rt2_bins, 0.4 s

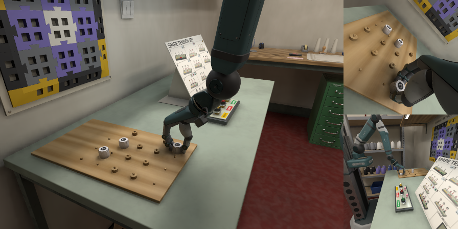R 489 -109 26, -1 -3 -100, 97 -24 0, 21, tips 15 28 124, 24 64 125, 6 64 125. Base. Camera 316 395 375, 32 -85 -42, -93 -36 0

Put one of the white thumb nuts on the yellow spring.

0 128 127 149 128 128 128 240 128 128 128 128 128 128 128 128 128 128 128 128
